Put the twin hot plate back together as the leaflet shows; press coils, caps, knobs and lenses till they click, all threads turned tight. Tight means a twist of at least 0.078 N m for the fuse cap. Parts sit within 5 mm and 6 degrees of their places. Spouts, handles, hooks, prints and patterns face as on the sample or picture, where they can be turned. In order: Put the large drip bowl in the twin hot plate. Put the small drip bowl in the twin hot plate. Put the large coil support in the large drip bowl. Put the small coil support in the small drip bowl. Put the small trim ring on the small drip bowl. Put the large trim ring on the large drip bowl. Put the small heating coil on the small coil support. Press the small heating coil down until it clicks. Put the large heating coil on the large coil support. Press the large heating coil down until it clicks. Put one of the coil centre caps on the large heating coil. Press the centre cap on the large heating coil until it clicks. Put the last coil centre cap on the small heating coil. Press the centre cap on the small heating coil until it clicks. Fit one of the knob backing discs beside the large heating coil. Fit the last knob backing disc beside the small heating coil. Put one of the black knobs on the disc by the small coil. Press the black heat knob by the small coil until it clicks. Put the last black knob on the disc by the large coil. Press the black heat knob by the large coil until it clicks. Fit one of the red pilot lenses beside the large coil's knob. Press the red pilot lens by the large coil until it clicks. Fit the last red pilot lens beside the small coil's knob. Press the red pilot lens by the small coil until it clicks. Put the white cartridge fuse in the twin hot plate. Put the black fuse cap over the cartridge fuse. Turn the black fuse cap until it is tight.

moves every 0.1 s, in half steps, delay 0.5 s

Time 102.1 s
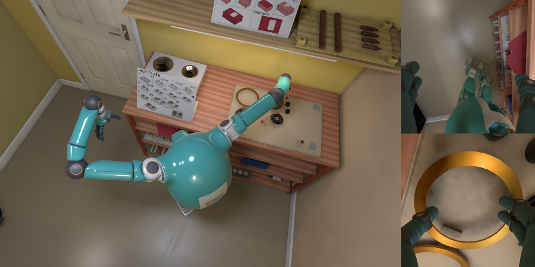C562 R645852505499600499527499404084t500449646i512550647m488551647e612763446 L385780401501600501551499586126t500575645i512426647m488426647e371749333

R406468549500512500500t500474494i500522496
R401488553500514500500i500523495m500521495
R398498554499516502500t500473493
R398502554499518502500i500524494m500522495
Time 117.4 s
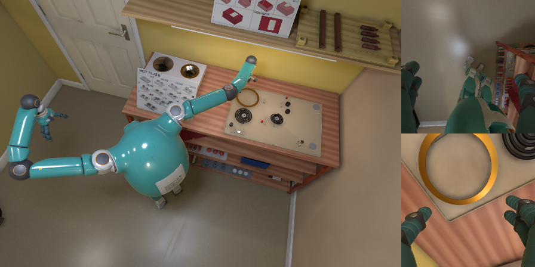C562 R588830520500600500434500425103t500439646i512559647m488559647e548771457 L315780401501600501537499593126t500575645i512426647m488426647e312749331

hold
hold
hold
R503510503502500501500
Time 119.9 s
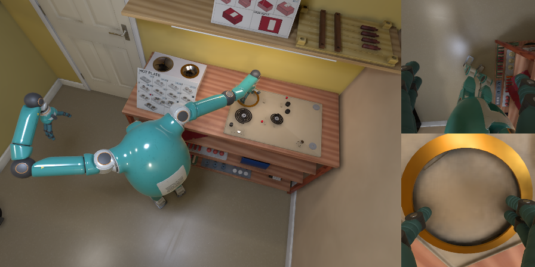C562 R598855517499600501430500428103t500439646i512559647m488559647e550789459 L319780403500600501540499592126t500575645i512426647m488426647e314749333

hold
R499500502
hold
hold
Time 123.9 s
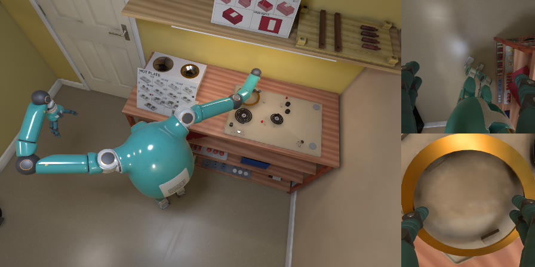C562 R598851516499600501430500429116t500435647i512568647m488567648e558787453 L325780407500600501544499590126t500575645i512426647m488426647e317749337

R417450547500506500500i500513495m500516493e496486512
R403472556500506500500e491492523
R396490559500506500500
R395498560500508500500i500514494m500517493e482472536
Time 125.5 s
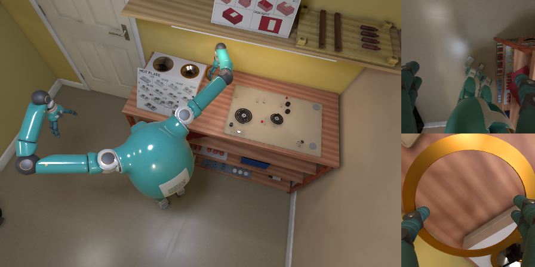C562 R535831551499600500419500441116t500437647i512570647m488569647e540759477 L325780407500600501544499590126t500575645i512426647m488426647e317749337

Rt500479492
Rm500516492
Ri500512494
Rt500478492
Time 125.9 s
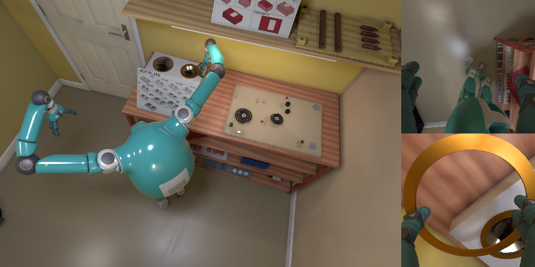C562 R520831559499600500417499444116t500437647i512570647m488570647e530759486 L325780407500600501544499590126t500575645i512426647m488426647e317749337

Ri500512494
hold
Ri500513495 B501501502
B503502503
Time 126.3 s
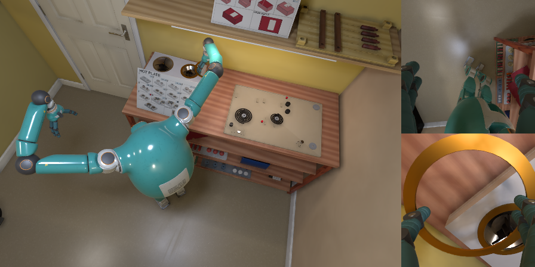C562 R518831560499600500417499444116t500437647i512570647m488570647e528759487 L325780407500600501544499590126t500575645i512426647m488426647e317749337

Rm500518492 B504502504
B504503504
R500500500 B505503505
Rm500519492 B506504506
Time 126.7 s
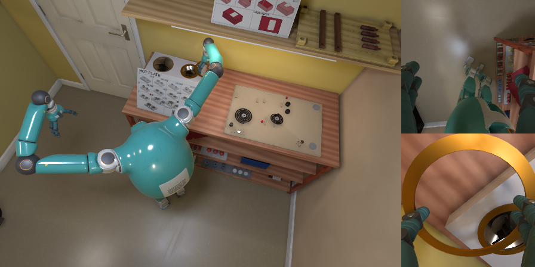C562 R518831560499600500417499443116t500436646i512569646m488569647e528759487 L325780407500600501544499590126t500575645i512426647m488426647e317749337

Ri500514495 B506504507
Rt500478492 B507504508
B508505509
B508505509
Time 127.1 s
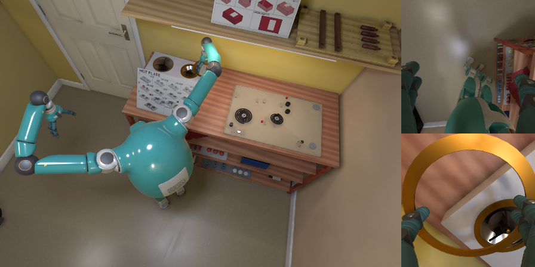C562 R514831562499600500418499443116t500436647i512569646m488569647e526759488 L323780406500600501543499590126t500575645i512426647m488426647e316749336

B508506509
B508506510
Rm500520492 B509506510
B509505510
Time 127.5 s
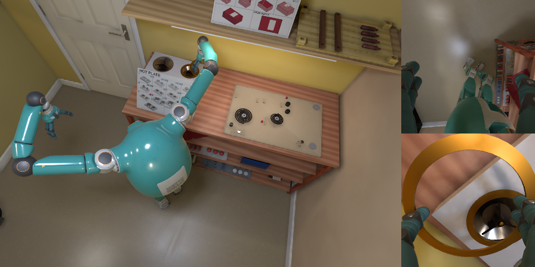C562 R508831564499600500419499441116t500436647i512569647m488569647e521759491 L320780405500600501541499591126t500575645i512426647m488426647e314749335

B509506510
Ri500514494m500520491 B509506510
Rt500477491 B509506509
B508505509
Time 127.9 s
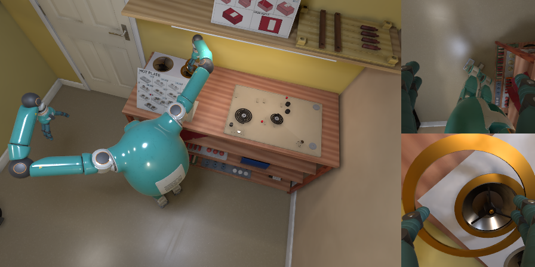C562 R498831567499600500421499439116t500436647i512569647m488569647e513759495 L315780402500600501538499592126t500575645i512426647m488426647e311749332

Rm500520490 B508505509
B507505508
B507504507
B506504507
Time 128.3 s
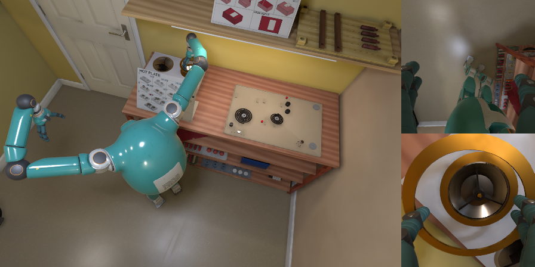C562 R488831571499600500423499436116t500436647i512569647m488569648e505759499 L310780400500600501536499593126t500575645i512426647m488426647e308749330

B505504507
Rm500521490 B505503506
B504502504
B503502503
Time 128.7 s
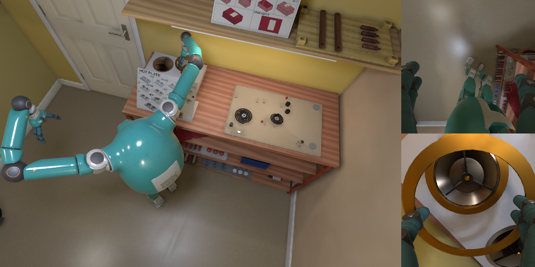C562 R479831573499600500425499434116t500436647i512569647m488569647e498759502 L306780398500600501533499594126t500575645i512426647m488426647e306749328

Rt500476491
B501501501
hold
Ri500515493 B501501502
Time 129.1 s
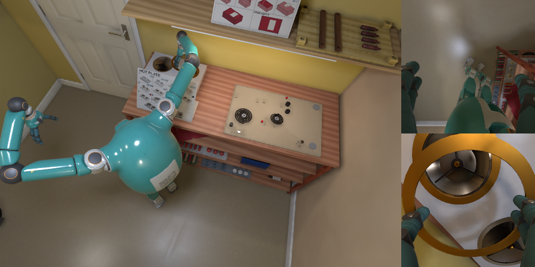C562 R473831575499600500426499433116t500436647i512569647m488569647e493759504 L302780396500600501531499595126t500575645i512426647m488426647e304749326

Rm500522489 B502501503
B504502504
Rt500476490 B505503504
B505503505
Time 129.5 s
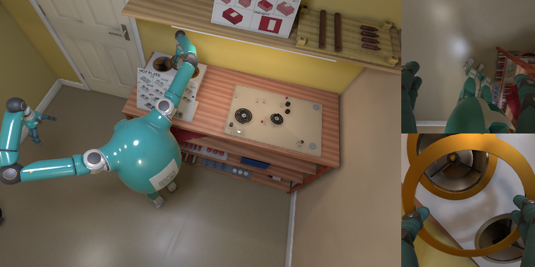C562 R470831575499600500426499432116t500436647i512569647m488569647e492759504 L301780396500600501531499595126t500575645i512426647m488426647e303749326

Rm500523489 B506504507
Ri500516493 B507505508
B508505509
Rm500523490 B508505509
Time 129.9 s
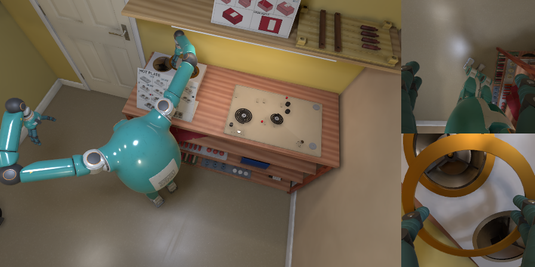C562 R468831576499600500427499432116t500436647i512569647m488568647e490759505 L301780395500600501530499595126t500575645i512426647m488426647e303749325

Rt500475490 B508505509
Rm500523490 B509506510
Ri500515494 B509506510
B509506510
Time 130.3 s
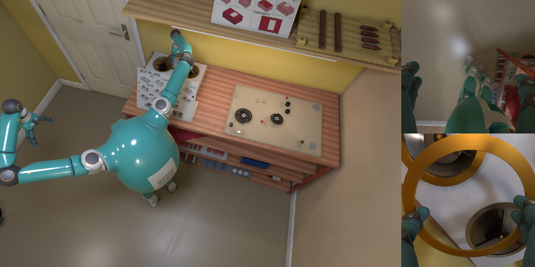C562 R462831578499600500428499430116t500436647i512569646m488569646e484759507 L297780394500600501528499596126t500575645i512426647m488426647e301749324

Rm500523489 B508505509
Rt500474490 B508505509
B507505508
B506504507
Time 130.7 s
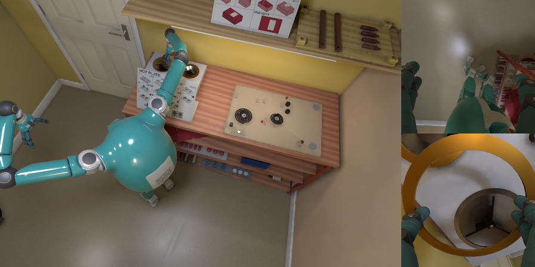C562 R452831580499600500430499428116t500437647i512570646m488569647e477759510 L293780391500600501525499597126t500575645i512426647m488426647e299749321

B505503506
Rt500474489m500524489 B505503505
B504503504
Rt500473489 B503502503
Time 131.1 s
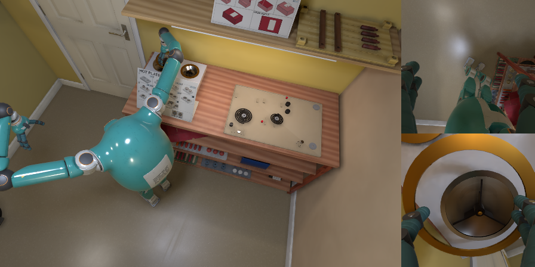C562 R442831581499600500432499426116t500437647i512570646m488569647e469759512 L288780388500600501522499597126t500575645i512426647m488426647e296749319

Ri500515494
hold
hold
R500514500i500515494
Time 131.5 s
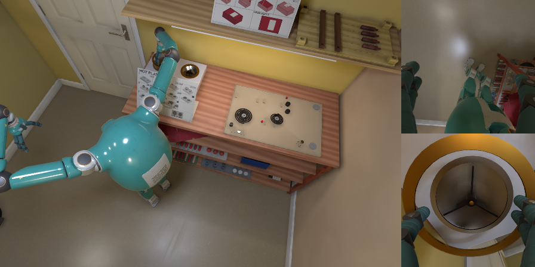C562 R435831582499600500434499425116t500437647i512570646m488569647e464759514 L286780386500600501521499598126t500575645i512426647m488426647e295749317

R500530500503500500500m500524488
R500538500t500472489
R501536502
R501528502
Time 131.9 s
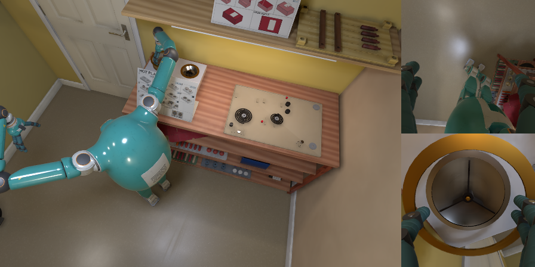C562 R433831583499600500434499425116t500437647i512570647m488569647e462759514 L285780386500600501520499598126t500575645i512426647m488426647e294749316

R500520500t500472488m500524487
hold
hold
Rt500472487
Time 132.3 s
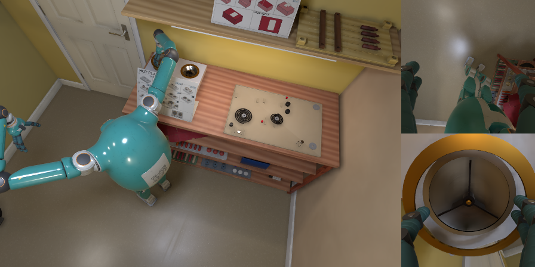C562 R433836583499600501434500425116t500437647i512570647m488569647e462760515 L285780386500600501520499598126t500575645i512426647m488426647e294749316

Rt500471487m500525487
Ri500516493
R500504500499500498500m500526488
R499506498498500494500m500526488
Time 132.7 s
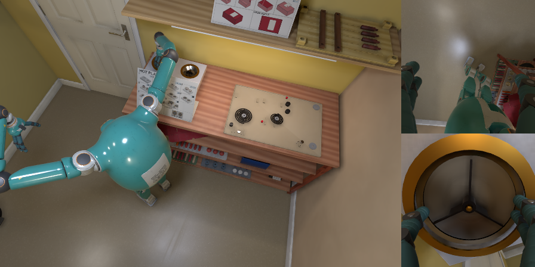C562 R433841583499600501434500425116t500436647i512569647m488569647e461761515 L285780386500600501520499598126t500575645i512426647m488426647e294749316

R499510498m500527488
R498510501i500517492m500527487
R500512500
R500500500m500527487
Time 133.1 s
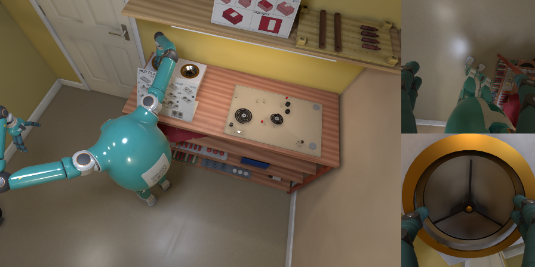C562 R433841583499600501434500425116t500436646i512569647m488568646e461761515 L285780386500600501520499598126t500575645i512426647m488426647e294749316

hold
hold
Rm500528486
Rt500470487i500518492
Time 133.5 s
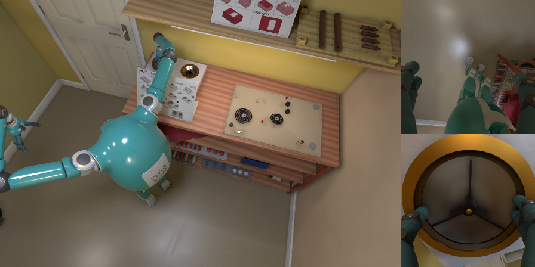C562 R433842583501600500434501425116t500436646i512569647m488568647e460762516 L285780386500600501520499598126t500575645i512426647m488426647e294749316

hold
R498500501
R497498500500500503500m500529486
R497496500
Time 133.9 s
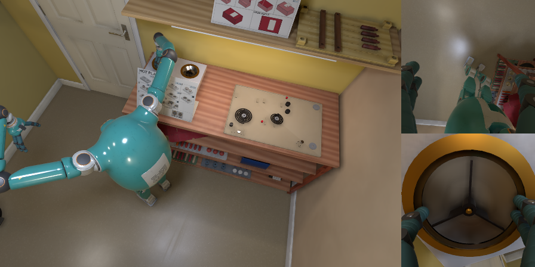C562 R433842583501600500434500425116t500436646i512569647m488568647e460762516 L285780386500600501520499598126t500575645i512426647m488426647e294749316

R500500500m500529485
R498506501
R500510500i500519492
R500500500t500469486
Rm500530484
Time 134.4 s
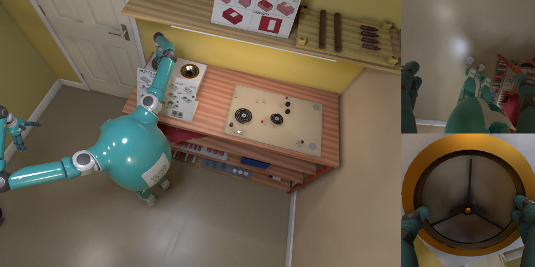C562 R433842583500600500434500425116t500436647i512569647m488569647e460762516 L285780386500600501520499598126t500575645i512426647m488426647e294749316

hold
hold
hold
Rt500468485m500530483
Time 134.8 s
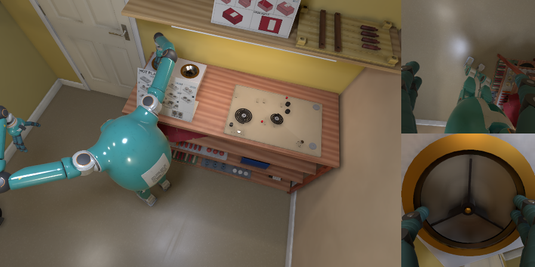C562 R433843583499600500434499425116t500436647i512569647m488568647e460762516 L285780386500600501520499598126t500575645i512426647m488426647e294749316

hold
R500498500501500502500i500520491m500531483
R502496499
R502498499501500502500
R500504500t500467485
R500510500
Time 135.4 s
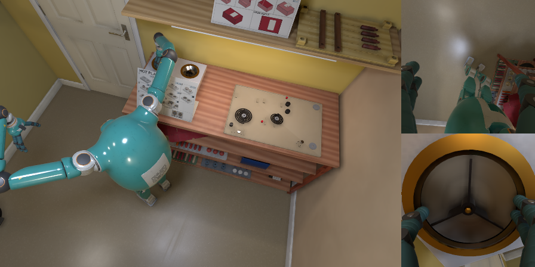C562 R433843583500600500434500425116t500436647i512569647m488568647e460762516 L285780386500600501520499598126t500575645i512426647m488426647e294749316

R500512500m500532483
R500500500t500467484
Rt500466484i500521491
hold
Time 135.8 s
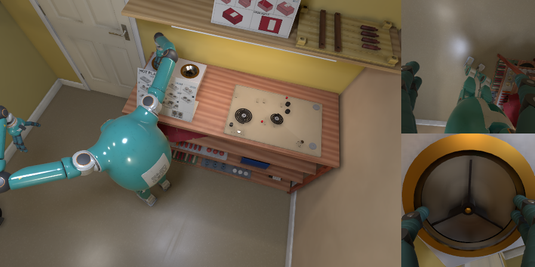C562 R433842583499600501434500425116t500436647i512569647m488568647e461762516 L285780386500600501520499598126t500575645i512426647m488426647e294749316

Rt500465483m500532483
Rt500464482
hold
Rt500486494i500505497m500509496
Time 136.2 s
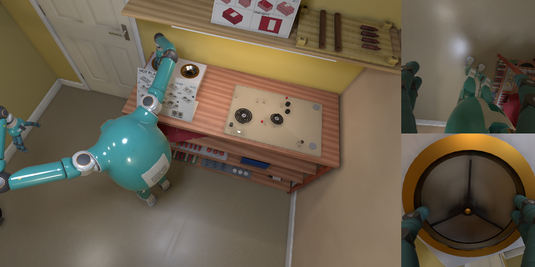C562 R433843582499600501434500425116t500436647i512569647m488568647e461762516 L285780386500600501520499598126t500575645i512426647m488426647e294749316

Rt500495497i500499499m500499499
R501498502t500498498i500497499m500496499
Rt500501500i500496500m500496500
R500498500t500502500i500496500m500496500
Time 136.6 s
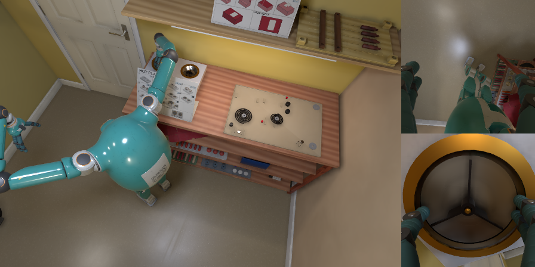C562 R433843582499600501434500425116t500436647i512570647m488569647e461762516 L285780386500600501520499598126t500575645i512426647m488426647e294749316

Rt500502501i500498501m500497501
Rt500507502i500494502m500493502
Rt500513502i500490502m500489502
Rt500498499i500502499m500501499
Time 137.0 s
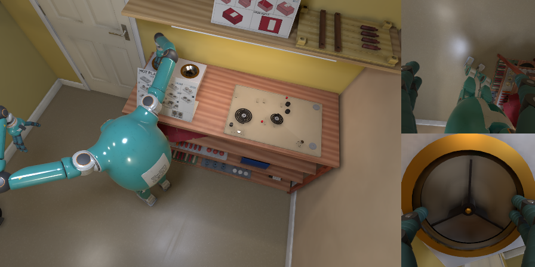C562 R433842583499600501434500425114t500435645i512566647m488565646e461762516 L285780386500600501520499598126t500575645i512426647m488426647e294749316

Rt500497499i500503499m500502499
Rt500493498i500504498m500506498
R500498500m500503499
hold
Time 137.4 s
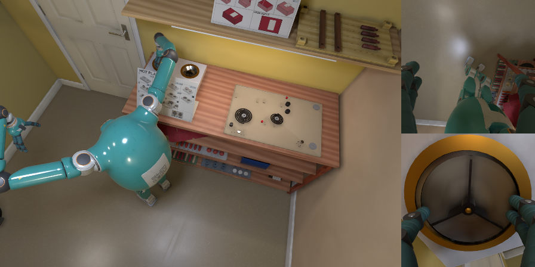C562 R433842583499600501434500425105t500439647i512562648m488560648e461762516 L285780386500600501520499598126t500575645i512426647m488426647e294749316

hold
hold
R497502497
R496502495
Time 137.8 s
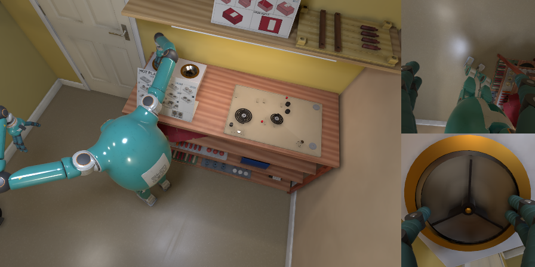C562 R433842583499600501434500425106t500438646i512562647m488561647e461762516 L285780386500600501520499598126t500575645i512426647m488426647e294749316

R496502495
R496500495
hold
hold
hold
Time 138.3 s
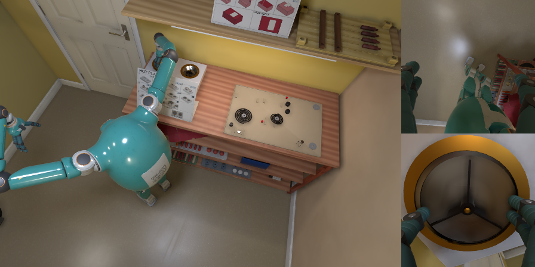C562 R433842582499600501434500425107t500437645i512562646m488562646e461762515 L285780386500600501520499598126t500575645i512426647m488426647e294749316

R500480500t500492500i500507500m500507500
R503460497500498500500
R521450488500488500500i500506500m500506500
R542452478500474500500
R556472474500458500500
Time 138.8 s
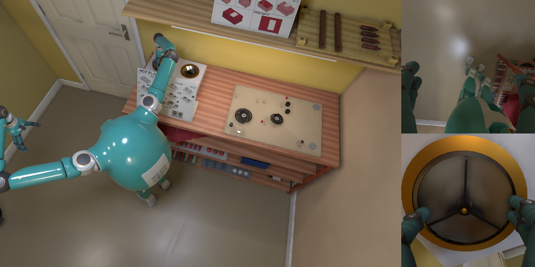C562 R432842581499600501434500425107t500437645i512562646m488562646e462762515 L285780386500600501520499598126t500575645i512426647m488426647e294749316

R562492471497448500500
R561500470497444500500
R556502474499444498500
R552502475499444498500
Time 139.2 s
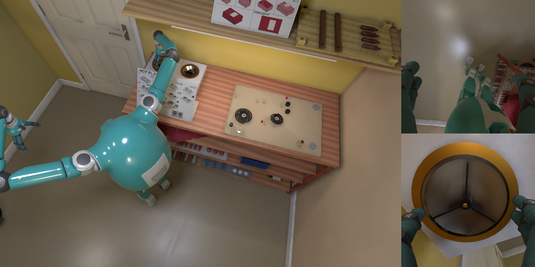C562 R434835581499600501437500422122t500430645i512569646m488569646e465760513 L285780386500600501520499598126t500575645i512426647m488426647e294749316

R550502476499444498500
R549500477498444501500
R549500477498442501500
R548500476499442498500e535512470
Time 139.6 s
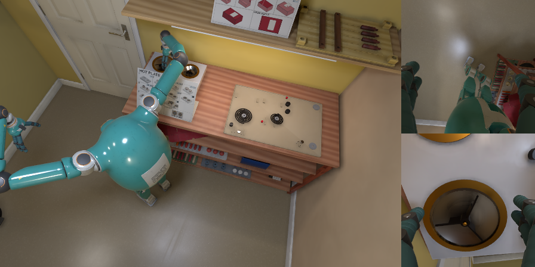C562 R447831575498600501468500405123t500429645i512569646m488569646e478759507 L285780386500600501520499598126t500575645i512426647m488426647e294749316

R548500476499444498500e534514472
R548502476500444500500e532512470
R552500475500444500500e533510467
R553500474499446498500e531512469
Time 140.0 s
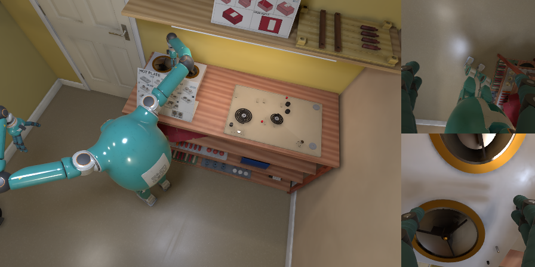C562 R458831570499600500510500401123t500429645i512569646m488569646e486761501 L285780386500600501520499598126t500575645i512426647m488426647e294749316

R553500476500448500500
R550502476500456500500
R546502477499464498500
R539500481500472500500
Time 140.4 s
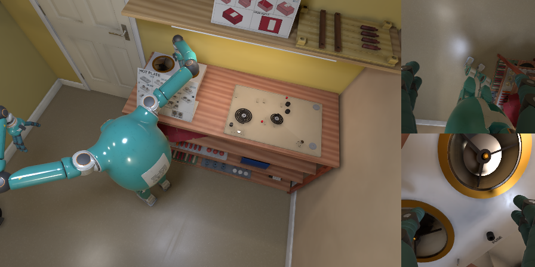C562 R469831565499600500551501414123t500429645i512569646m488569646e494763494 L285780386500600501520499598126t500575645i512426647m488426647e294749316

R531500484498482501500
R519500492500490500500
hold
hold
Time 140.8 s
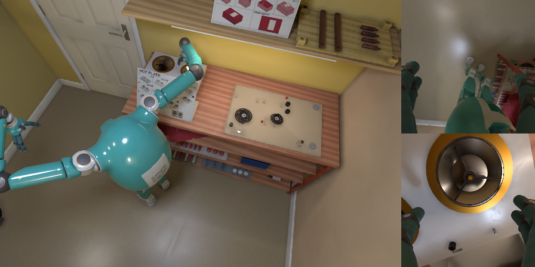C562 R480831559500600501579501439123t500429645i512569646m488569646e500765487 L285780386500600501520499598126t500575645i512426647m488426647e294749316

hold
B497498497
B488493488
B475486476
